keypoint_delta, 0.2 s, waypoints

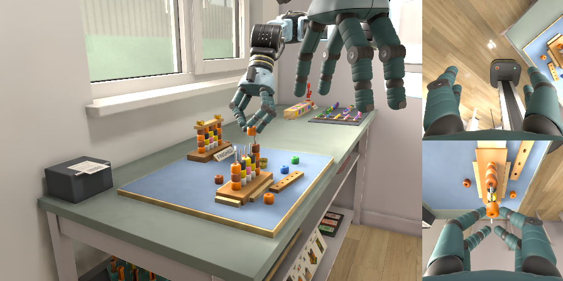R 84 163 742, -24 89 -40, 85 0 -52, 17, tips 19 -16 131, 19 17 131, -19 10 129, -19 -10 129. L 153 49 386, 0 100 0, -23 0 97, 112, tips 19 66 131, 19 -66 131, -19 -66 131, -19 66 131. Base. Camera 337, -1 26 97, 100 4 0

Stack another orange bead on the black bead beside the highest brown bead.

R498507497510499491486499506t500505498i500492497m500501500r500500500 L500500500500500501500500501 B500500500
